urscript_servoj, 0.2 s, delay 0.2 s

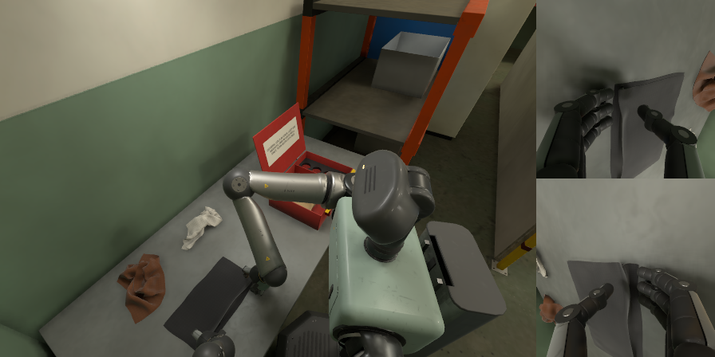R joints 101 -6 -133 128 -74 -28 69, 387 -104 33, 43 -20 -88, -80 37 -47, 34, tips 0 -27 145, 23 25 146, 0 25 147, -23 25 147. L joints 93 44 -125 123 -37 -35 -51, 495 136 34, 43 -21 -88, 79 -37 48, 34, tips 0 26 145, 23 -25 147, 0 -25 147, -23 -25 146. Torso joints 737. Base. Camera 237 325 1016, 13 -72 -69, -98 -17 -1
servoj([1.7666, -0.1017, -2.3199, 2.2370, -1.2996, -0.4970, 1.2026]) # right
rq_move(187) # right
set_thumb([0.000, -0.027, 0.145]) # right
set_index([0.023, 0.025, 0.146]) # right
set_middle([0.000, 0.025, 0.147]) # right
set_ring([-0.023, 0.025, 0.147]) # right
servoj([1.6288, 0.7600, -2.1790, 2.1415, -0.6537, -0.6108, -0.8886]) # left
rq_move(187) # left
set_thumb([0.000, 0.026, 0.145]) # left
set_index([0.023, -0.025, 0.147]) # left
set_middle([0.000, -0.025, 0.147]) # left
set_ring([-0.023, -0.025, 0.146]) # left
set_torso([0.737])
set_base([0.000, 0.000, 0.0000])

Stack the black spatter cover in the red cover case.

servoj([1.7700, -0.0817, -2.3110, 2.2403, -1.2848, -0.4871, 1.1762]) # right
rq_move(186) # right
servoj([1.6354, 0.7537, -2.1763, 2.1420, -0.6762, -0.5983, -0.8690]) # left
rq_move(186) # left
set_thumb([0.000, 0.027, 0.145]) # left
set_middle([0.000, -0.026, 0.147]) # left
